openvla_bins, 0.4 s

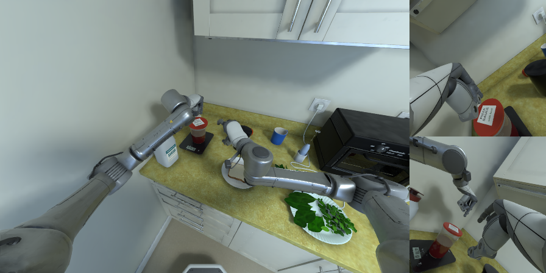R 75 -19 622, -26 3 97, -23 -97 -3, 45, tips 12 9 134, 16 93 135, 7 47 80, -11 43 71. L -23 -130 735, 18 43 88, -43 84 -33, 0, tips 22 -48 87, 19 -52 135, 6 -47 81, -11 -43 72. Base. Head 0 41. Camera 655, 0 -75 -66

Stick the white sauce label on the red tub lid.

151 136 111 123 138 134 113 128 128 128 128 128 128 128 128 128 128 128 128 139 145 85 152 113 97 0 128 128 128 128 128 128 128 128 128 128 128 128 128 128 128 128 128
